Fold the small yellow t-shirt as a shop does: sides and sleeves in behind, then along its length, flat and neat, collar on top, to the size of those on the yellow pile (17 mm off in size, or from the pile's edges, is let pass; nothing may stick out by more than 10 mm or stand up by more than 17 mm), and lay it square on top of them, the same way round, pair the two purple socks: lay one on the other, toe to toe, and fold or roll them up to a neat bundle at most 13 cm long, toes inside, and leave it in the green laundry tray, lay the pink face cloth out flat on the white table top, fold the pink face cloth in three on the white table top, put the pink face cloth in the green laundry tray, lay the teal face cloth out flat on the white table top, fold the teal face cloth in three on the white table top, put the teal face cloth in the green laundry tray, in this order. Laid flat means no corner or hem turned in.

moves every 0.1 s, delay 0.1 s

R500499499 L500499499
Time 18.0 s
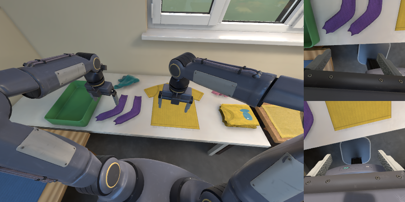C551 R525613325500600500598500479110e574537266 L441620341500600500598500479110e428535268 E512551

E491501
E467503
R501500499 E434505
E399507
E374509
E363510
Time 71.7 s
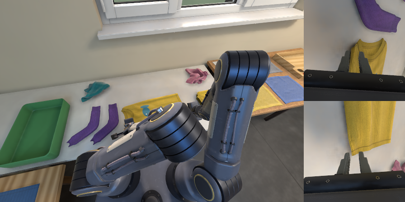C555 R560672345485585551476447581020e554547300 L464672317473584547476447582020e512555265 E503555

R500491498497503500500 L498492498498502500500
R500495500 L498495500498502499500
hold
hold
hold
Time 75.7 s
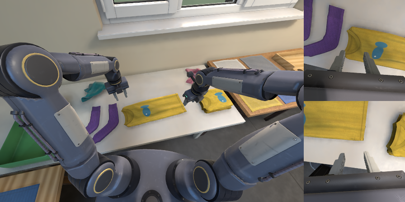C555 R553639340496599514591498542044e579537272 L456639349503600496590499543043e440537288 E503555

R498498498500505502500 L499498505499506501500
hold
R500499499500501500500 L500499500
hold
hold
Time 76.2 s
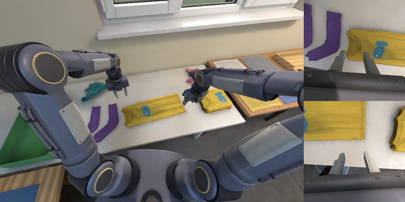C555 R553639339495599513594500534044e579536271 L455639352502600494594500535043e441538290 E503555

R496500499 L504500502
R491501498 L508502505
R486503498501500500500 L514503509500501499500
R482505498 L518505511499501499503
R478507498501501501500 L522507513499501500500
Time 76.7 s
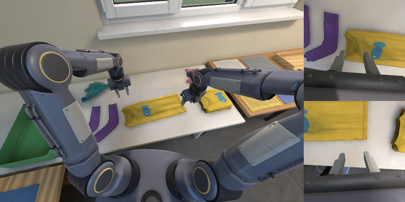C555 R550639339495599514594500534044e578536272 L458640354502600494594500534043e443539293 E503555

R476509497502501501500 L525509514
R476510497502501501500 L526510514500501500500
R476511497502501500500 L524511513
R477512498501501500500 L522512512500501499500
R476514498501501501500 L523514512
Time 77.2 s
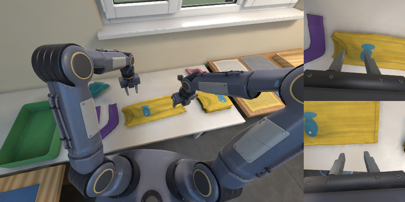C555 R538644339495599516595500532044e573537278 L471645361502600492594501533046e451544302 E503555

R478514498502501501500 L522514510500501500500
R479515498502501501500 L522515509500502500500
R480515498502501500500 L521516508
R480516498501501500500 L520516507499501499500
R480517497501501501500 L519516506
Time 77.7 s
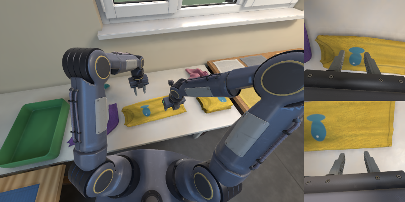C555 R526652338494598519595500530044e565539285 L482653367502600492595500531046e458552310 E503555

R481517498502501501500 L519517506500501500500
R483517498502501501500 L518517504500501500500
R482518498 L518519503
R483520499501501500500 L516520502
R484521499 L515522501
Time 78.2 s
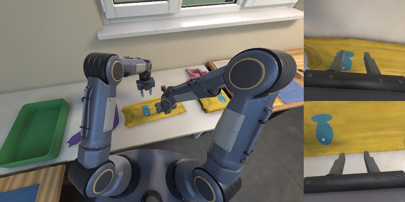C555 R517662337493598521596500529044e554542292 L492662370503599490596500529046e465559316 E503555

R487521498 L513521500
R489519498 L511519499
R492515499 L508514499
R494511499 L505511499
R497505499 L502505499
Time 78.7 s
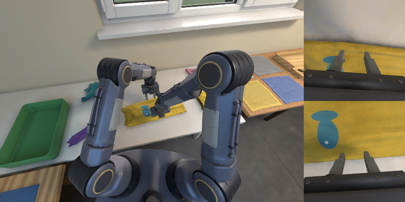C555 R510672337494597522596500528044e541546298 L499672371503599490596500529046e470566320 E503555

hold
hold
hold
R500501499 L500502499
R500504499 L500504499
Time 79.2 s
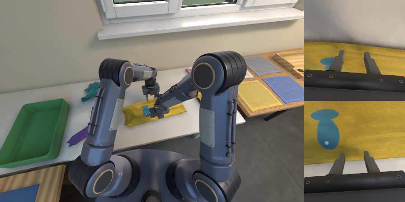C555 R509674337494597522596500528044e539547299 L499674371503599490596500529046e471567320 E503555

R500505499 L500505499
R500505499 L500505499
R500505499 L500505499
R500506499 L500505499
R500505499 L500505499
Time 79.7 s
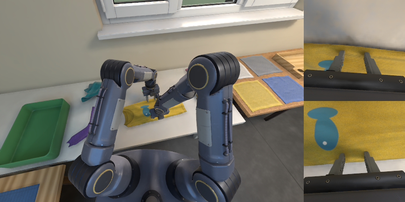C555 R509677337494597522596500528044e537549300 L499677371503599490596500529046e471569321 E503555

R500505499 L500506499
R500505498 L500506499
R500506499 L500505499
R500505499 L500505498
R500505499 L500505498
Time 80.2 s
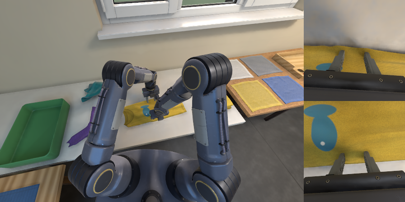C555 R509680337494597522596500528044e534550301 L499680371503599490596500529046e472571322 E503555

R500499499 L500499499
R500499499
hold
hold
L500499499
hold
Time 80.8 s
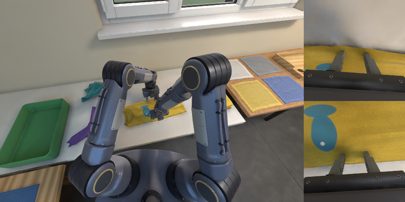C555 R509680337494597522596500528044e534551301 L499680371503599490596500529046e472571322 E503555

hold
R500501499 L500501499
hold
R500501499 L500502499
R500502499
L500502498
R500502500500500500494 L500503498500501500492
hold
R500502499500500500494
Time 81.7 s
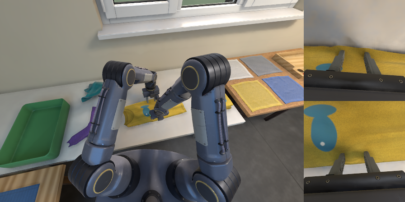C555 R509680337494597522596500528044e534551302 L499681371503600491596500529046e472571323 E503555

hold
R500502499500500500497
hold
R501502499500500500494 L500502499500500500491
hold
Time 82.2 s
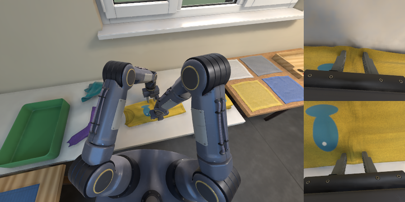C555 R509680337493597522596500528031e534551302 L499680371503600490596500529033e472571323 E503555

L500503499
R500503499499500500497
hold
R501502499
R501502499500500500494 L500502499500500500492
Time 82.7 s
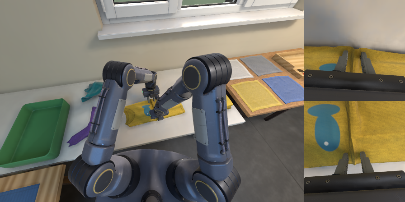C555 R509680337493597521596500528028e534551302 L499681371503600490596500529030e472571323 E503555

hold
R500502499
hold
R500503499500500500490 L499503498500500500491
hold
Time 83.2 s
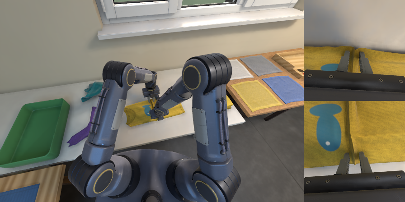C555 R509680337493597521596500528017e534551302 L499680371503600490596500528017e472571323 E503555

R501502499500500500493 L500503498500500500492
R501502499500500500493 L500503499500500500493
hold
hold
R500503499
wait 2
R501502499
hold
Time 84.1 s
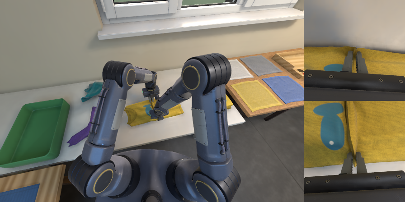C555 R509680337493597522596500528009e534551302 L499680371503600491596500528008e472571323 E503555

hold
R500503499 L500502498
hold
hold
R500502499 L499503499
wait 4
R501503499
hold
hold
hold
R500502499
hold
hold
hold
R500503499
hold
hold
R501502499
hold
hold
R500503499
hold
hold
R500502499
hold
hold
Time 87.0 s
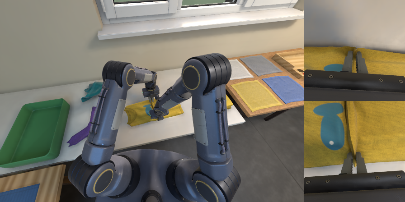C555 R509680337493597522596500528009e534551302 L499680371503600491596500528008e472571323 E503555

hold
R500503499
hold
hold
R500502499
hold
hold
hold
R500503499
hold
hold
R500502499
hold
hold
R500503499
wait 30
R501499499 L499500499
R501495498 L499495500
R500489498 L499489500499499500500
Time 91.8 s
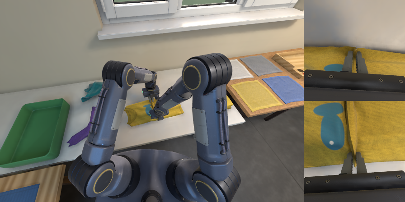C555 R509679337493597521596500528008e534551302 L499680371503600490596500528008e472571322 E503555

R499483498 L499482499
R500478498500500499500 L500478499
R499476498 L499476498
R497476498 L497477498
R495477498 L494476498
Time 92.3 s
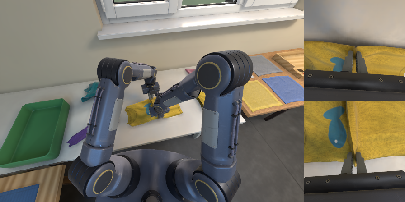C555 R509670336494598521596500528008e541546297 L499670370503599490596500529008e470566320 E503555

R493477497 L493477498500501500500
R490477496 L491476497
R488477496 L489477496
R487478495 L487478495
R486478495 L486478495
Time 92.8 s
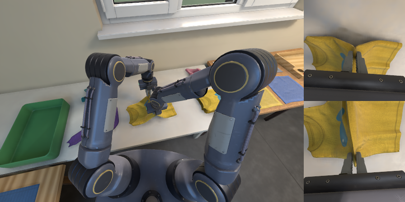C555 R504658335494598521596500528008e546541291 L494658369503599490596500529008e466558315 E503555

R486478495 L486478495
R486479495500501500500 L486478496
R486479495 L486479496
R486480495 L486480495
R485480495 L486480495500501500500
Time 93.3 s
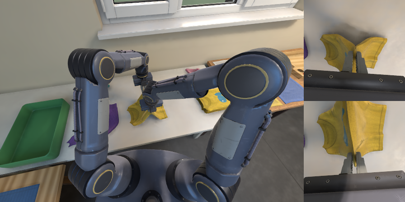C555 R497647333494598521596500527008e547538286 L487647367503599490596500529008e460552310 E503555

R485480495 L487480495
R485480495 L486480496
R485481495 L485480495
R485482495500501500500 L484481495
R484482494 L484481495
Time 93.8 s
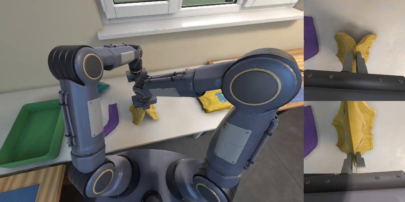C555 R489637331494598521596500527008e547536282 L480637365503599490596500528008e455546304 E503555

R483481495 L484481495500501501500
R483481495 L484481495
R483482494 L484481495
R483482494 L484482494
R483482495500501500500 L484482495
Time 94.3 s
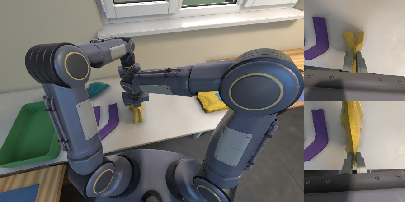C555 R480628329494598521596500527008e544535280 L471628363502599490596500527008e450542299 E503555

R483482495 L484481495500501500500
R484483494 L484482495
R484482494 L484482495500501500500
R483482494501501500500 L485482495
R485484495 L486483495
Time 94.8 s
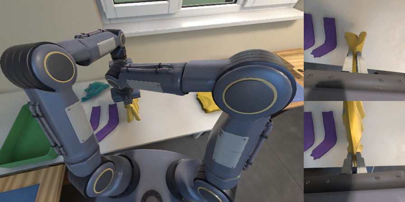C555 R471618326495598521597500526008e540535279 L462619361502599490597500526008e445539294 E503555

R487486496 L488486495500501500500
R490489497 L491489496
R493492497 L494493498
L497496498
L500498499
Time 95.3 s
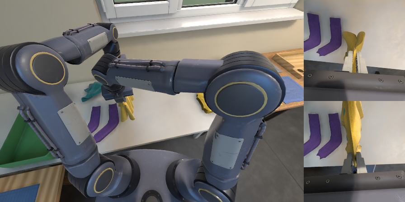C555 R466613325495597522597499525008e537536278 L457613359503599489597500525008e442538290 E503555

hold
R501499499
hold
hold
hold
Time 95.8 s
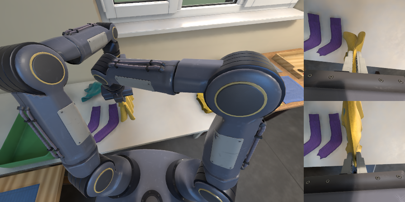C555 R466613325495597522597499525008e536536278 L457613359502599489597500525008e442538290 E503555

R502499498 L502499499
hold
hold
hold
R501499499500501500500
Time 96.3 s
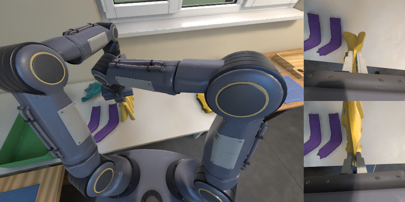C555 R466613325495597522597499525008e537535278 L458613359502599489597500525008e442538290 E503555

hold
B501496500
B503488500
R502500499 B505479500
B507472500
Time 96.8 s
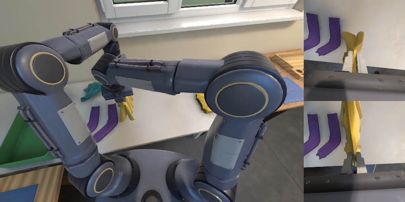C555 R466613325495597522597499524008e537535278 L458613360503599490597500525008e442538290 E503555

R502499499 B509464500
B510457500
B511451500
B513446500
B515440501
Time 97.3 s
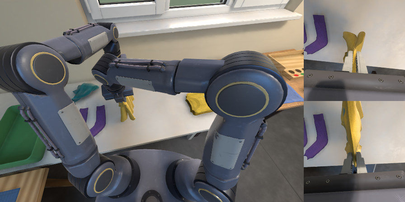C555 R466613325495597522597499524008e534535277 L458613360503599490597500525008e439538290 E503555

B515437500
B516433500
B517429500
B517429500
B517428500
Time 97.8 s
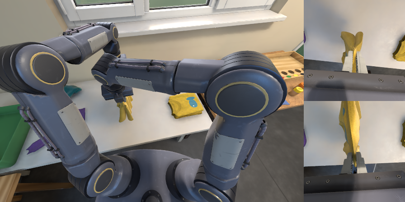C555 R466613325495597522597499524008e533535277 L458613359502599489597500525008e438538290 E503555

B518427500
B517430500
B516431500
B515435500
B515439500
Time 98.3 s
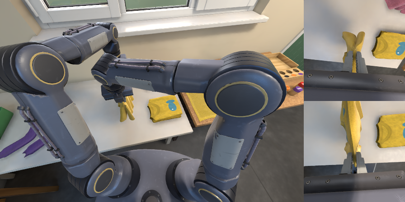C555 R466613325495597522597499524008e533536277 L457613359502599489597500525008e438538289 E503555

B514444500
B512449501
B511455501
B509461500
B507470500
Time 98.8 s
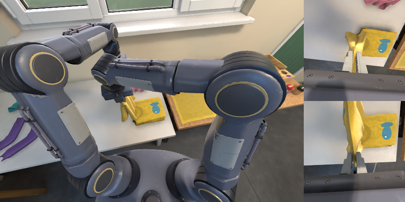C555 R466613325495597522597500524008e534535277 L457613359502599489597500525008e439538290 E503555

B506477500
B504485500
B502493500
hold
hold
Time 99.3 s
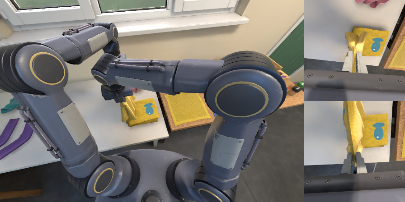C555 R466613325495597522597500524008e536535278 L457613359502599489597500525008e441538290 E503555

hold
L501499499
hold
hold
hold
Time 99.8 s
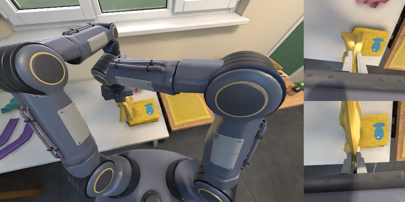C555 R466613325495597522597499524008e537536278 L457613359502599489597500525008e442538290 E503555

hold
hold
hold
hold
hold
